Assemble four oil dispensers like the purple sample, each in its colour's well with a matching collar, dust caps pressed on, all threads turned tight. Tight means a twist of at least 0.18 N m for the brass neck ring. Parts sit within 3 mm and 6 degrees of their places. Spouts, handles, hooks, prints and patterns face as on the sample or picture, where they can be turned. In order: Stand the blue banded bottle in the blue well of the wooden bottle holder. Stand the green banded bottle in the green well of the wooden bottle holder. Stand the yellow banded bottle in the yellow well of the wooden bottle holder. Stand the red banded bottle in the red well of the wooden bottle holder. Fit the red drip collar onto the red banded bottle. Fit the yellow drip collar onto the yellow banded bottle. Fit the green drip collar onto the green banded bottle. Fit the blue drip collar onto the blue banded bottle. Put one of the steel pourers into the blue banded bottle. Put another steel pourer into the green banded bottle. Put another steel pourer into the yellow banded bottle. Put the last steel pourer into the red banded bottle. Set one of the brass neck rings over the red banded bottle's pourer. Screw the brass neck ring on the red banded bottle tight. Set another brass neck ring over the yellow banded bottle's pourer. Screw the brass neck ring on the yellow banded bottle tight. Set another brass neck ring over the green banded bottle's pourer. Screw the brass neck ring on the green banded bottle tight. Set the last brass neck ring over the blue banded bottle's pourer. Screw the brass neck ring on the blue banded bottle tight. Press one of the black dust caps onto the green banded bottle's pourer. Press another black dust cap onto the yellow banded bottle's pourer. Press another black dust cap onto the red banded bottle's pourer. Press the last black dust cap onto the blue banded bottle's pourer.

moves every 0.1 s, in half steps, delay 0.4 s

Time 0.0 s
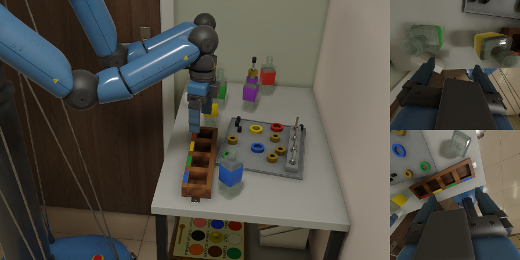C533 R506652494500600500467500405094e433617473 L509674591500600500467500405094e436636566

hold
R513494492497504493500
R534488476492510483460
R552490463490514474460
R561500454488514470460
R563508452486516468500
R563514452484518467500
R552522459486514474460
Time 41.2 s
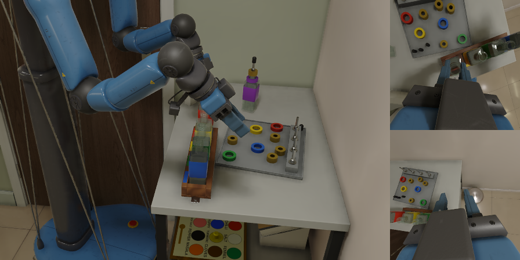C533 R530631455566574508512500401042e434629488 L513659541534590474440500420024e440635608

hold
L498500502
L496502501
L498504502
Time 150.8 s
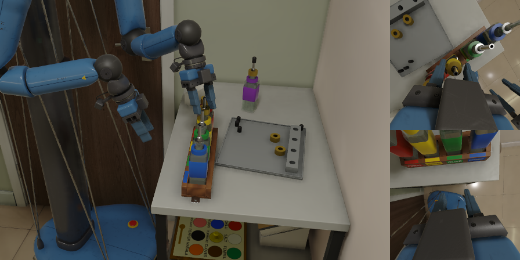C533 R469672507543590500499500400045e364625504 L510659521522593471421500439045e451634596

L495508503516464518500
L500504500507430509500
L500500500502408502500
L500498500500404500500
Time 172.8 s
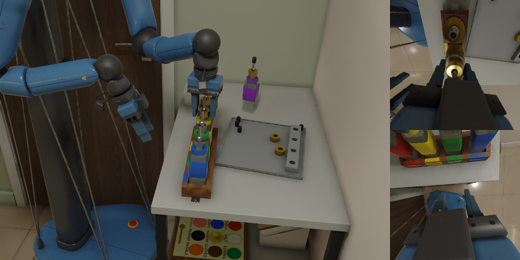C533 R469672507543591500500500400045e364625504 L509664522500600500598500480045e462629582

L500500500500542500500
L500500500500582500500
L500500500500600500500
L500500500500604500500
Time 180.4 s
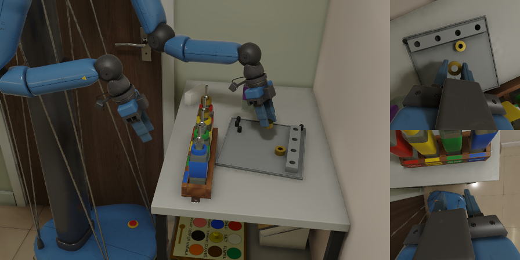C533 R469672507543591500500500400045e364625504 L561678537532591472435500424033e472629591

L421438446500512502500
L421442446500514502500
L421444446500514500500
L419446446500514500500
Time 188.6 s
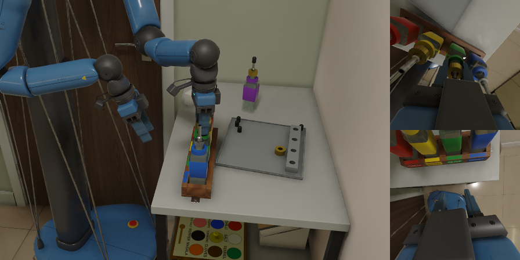C533 R469672507543591500500500400045e364625504 L507664503500600500508500400032e466623569

L500500500500606500500
L500500500500606500500
L500498500498606500500
L500500500498606500500
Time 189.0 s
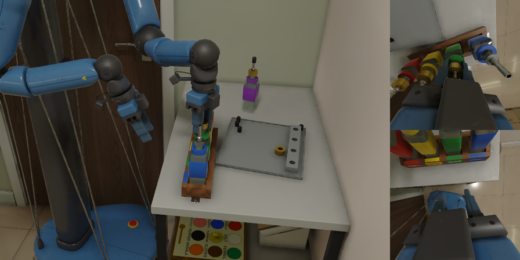C533 R469672507543591500500500400045e364625504 L507664503499600500433500426032e466623569

L500500500500604498500
L500500500500604498500
L502500500500606500500
L502500500500606500500
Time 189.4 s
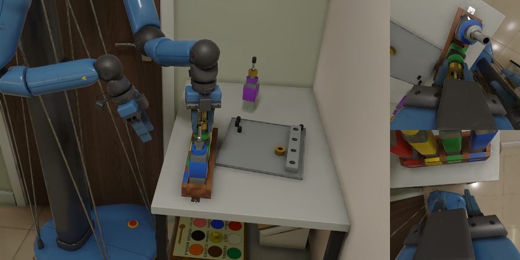C533 R469672507543591500500500400045e364625504 L507664503499600500400499498032e466623569

L500500500500606500500
L500500500500606500500
L500500500498606500500
L500500502498604500500
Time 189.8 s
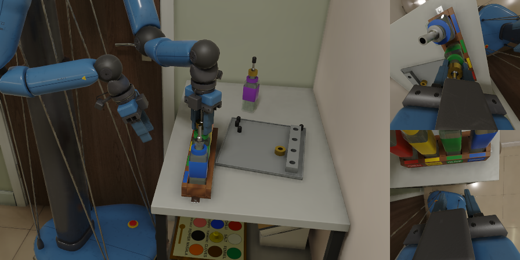C533 R469672507543591500499500400045e364625504 L507664503499600500430499571032e466623569

L500500500500604500500
L500500500500606500500
L500500500500582500513
L500498500500538500500
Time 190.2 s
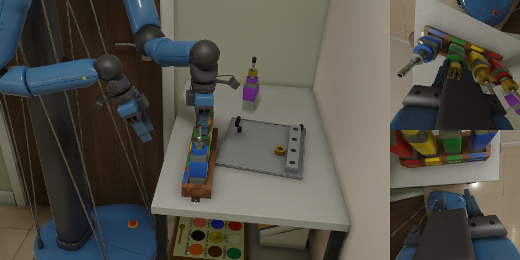C533 R469672507543591500500500400045e364625504 L507664503500600500503500600032e466623569

hold
hold
hold
L500500502
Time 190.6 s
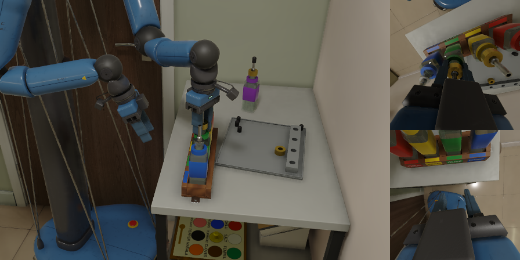C533 R469672507543591500500500400045e364625504 L507664503500600500564500577032e466623569

hold
hold
hold
L500500500500456500500
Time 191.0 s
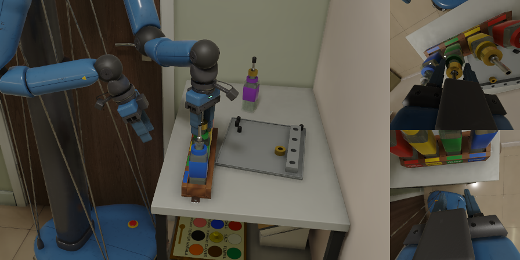C533 R469672507543591500500500400045e364625504 L507664503500600500565500576045e466623569

L500498500500410500500
L500498500500396500500
L500498500500396500500
L500500500500394500500
L500500500500394500500
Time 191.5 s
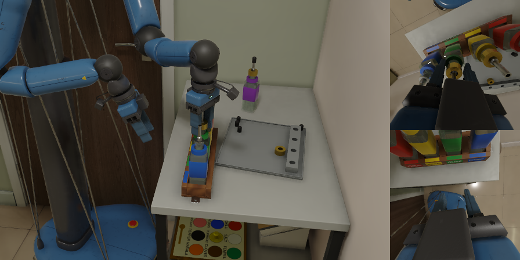C533 R469672507543591500500500400045e364625504 L507664503500600500554500584045e466623569

L500500500500396500500
L500498500500394500500
L500498500500394500500
L500498500500396500500
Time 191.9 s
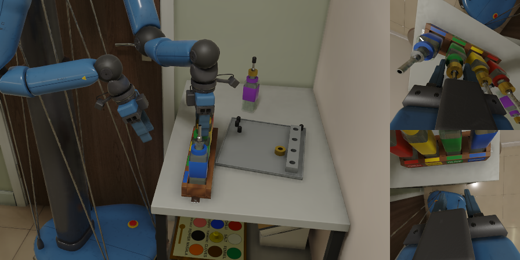C533 R469672507543591500500500400045e364625504 L507664503500600500476500597045e466623569

L498500500500396500500
L498500500500394500500
L500498500500394500500
L500498500500394500500
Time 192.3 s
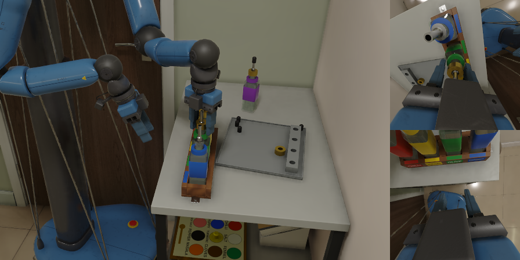C533 R469672507543591500500500400045e364625504 L508664503500600500413500549045e466623569

L500500500500394500500
L500500500500394500500
L500498500500394500500
L500498502500396500500
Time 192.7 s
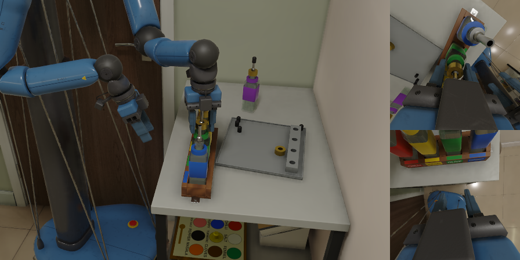C533 R469672507543591500500500400045e364625504 L507664503500600500404500471045e466623569

L500500500498396500500
L500500500498394500500
L500498500500394500500
L500498500500394500500
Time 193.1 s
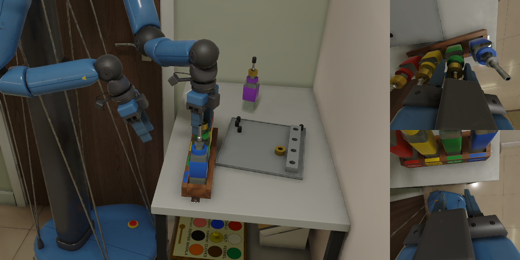C533 R469672507543591500500500400045e364625504 L507664503500600500456500410045e466623569

L500500500500394500500
L500500500500396500500
L500498500500396500500
L500498502498394500476
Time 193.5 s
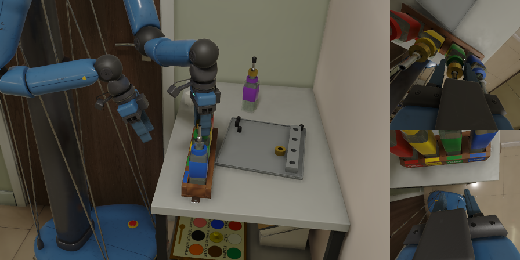C533 R469672507543591500500500400045e364625504 L507664503500600500534500406045e466623569

L500500502498394500500
L500500500500402500500
L500500500500440500500
L500498500500488500500
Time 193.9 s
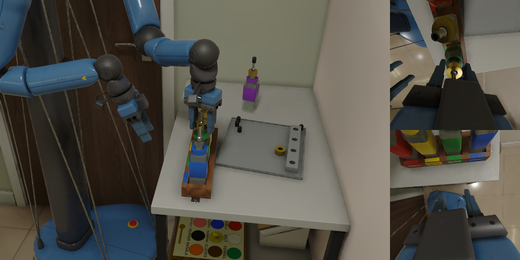C533 R469672507543591500500500400045e364625504 L507664503500600501592500460045e466623568

L500500500500542500500
L500500500500584500500
L500500500500602500500
L500500500500606500500
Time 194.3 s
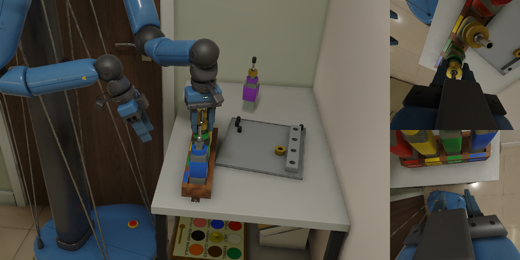C533 R469672507543591500500500400045e364625504 L507664503500600500597500525033e466623569

L500500500500606500500
L500500500500606500500
L500500500502606500500
L500500502502606500500
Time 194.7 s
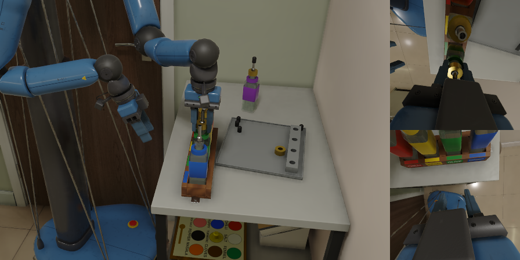C533 R469672507543591500500500400045e364625504 L507664503500600500596500473032e466623569

L500500502500606500500
L500500502500604500500
L500500502502604498500
L500500502502606498500
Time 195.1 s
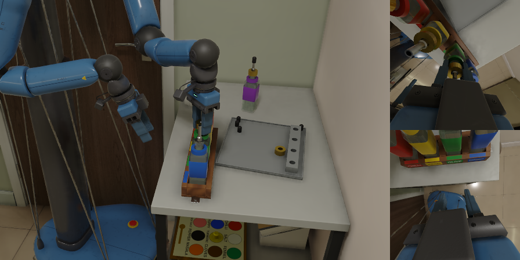C533 R469672507543591500500500400045e364625504 L507664503500600500546500411032e466623569

L500500500502606498500
L502500500500606500500
L502500502500606500500
L500500502500606498500
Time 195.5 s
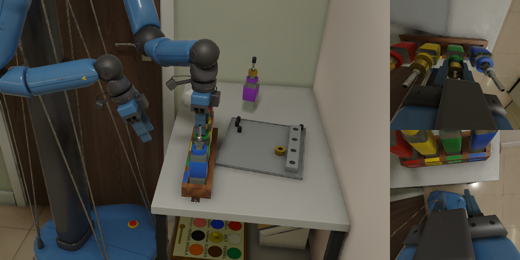C533 R469672507543591500499500400045e364625504 L507664503500600499468499405032e466623569

L500500500500604498500
L502500500500604498500
L502500500500606498500
L502500500500606498500
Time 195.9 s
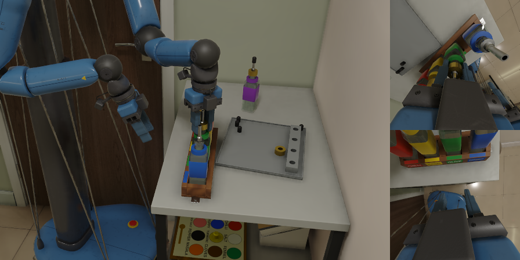C533 R469672507543591500500500400045e364625504 L507664503499600499409499459032e466623569

L502500500500606498500
L502500500500606498500
L500500500500606498500
L500500500498606500500
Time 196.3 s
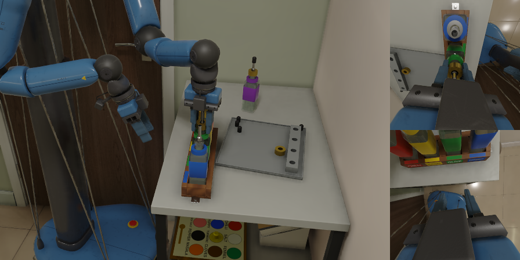C533 R469672507543590500500500400045e364625504 L507664503499600500407499537032e466623569

L500500500498606500500
L500500500500604500500
L500500500500606500500
L500500500500598500513
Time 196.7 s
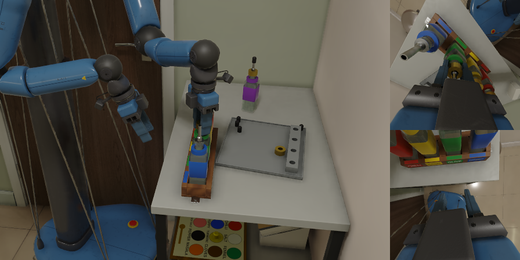C533 R469672507543591500500500400045e364625504 L507664503500600501464499593032e466623569

L500500500500560500500
L500500500500520500500
hold
hold
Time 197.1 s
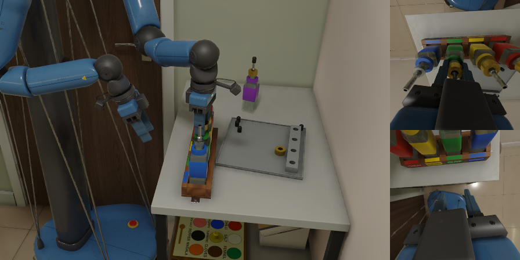C533 R469672507543591500500500400045e364625504 L507664503500600500543500590032e466623569

hold
L500498500500456500500
L500498500500410500500
L500498500498396500500
L500500500500394500500
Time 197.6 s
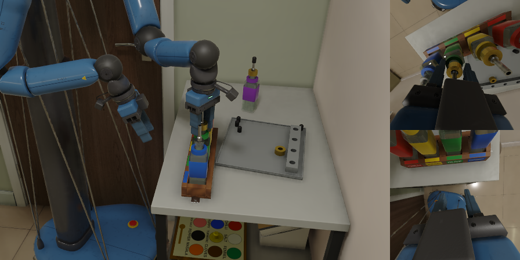C533 R469672507543591500500500400045e364625504 L507664503500600501565500576045e466623569

L500500502500394500500
L500498500500394500500
L500500500500394500500
L500498500500396500500
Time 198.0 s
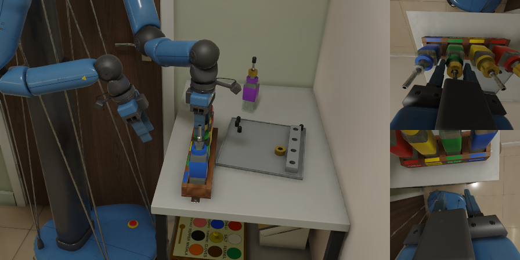C533 R469672507543591500500500400045e364625504 L507664503500600500517500599045e466623569

L500498500500396500500
L500500500500394500500
L500500500500394500500
L500500500500394500500
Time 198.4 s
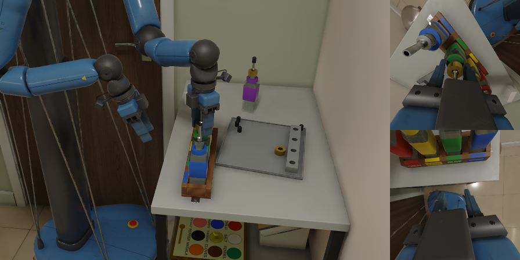C533 R469672507543591500500500400045e364625504 L507664503500600500439500580045e466623569

L500498500500396500500
L498498500500396500500
L500498500500394500500
L500500502500394500500
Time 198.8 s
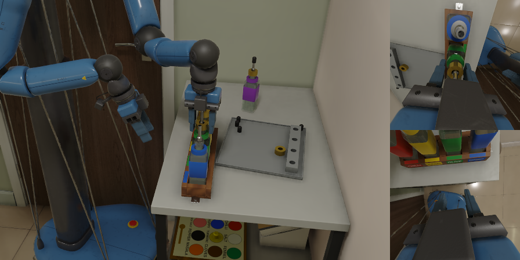C533 R469672507543591500500500400045e364625504 L507664503500600500401500511045e466623569

L500500500500394500500
L500500500500394500500
L500498500498396500500
L500498500498396500500
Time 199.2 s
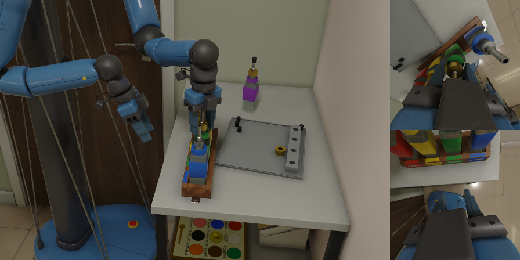C533 R469672507543591500500500400045e364625504 L507664503500600500424500436045e466623569

L500498500500394500500
L500500500500394500500
L500500500500394500500
L500500500500394500500
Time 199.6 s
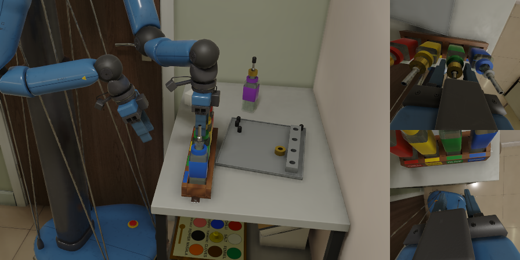C533 R469672507543591500500500400045e364625504 L507664503500600500494500400045e466623569

L500498500500396500500
L500498502500396500476
L500498502500394500500
L500500500500402500500
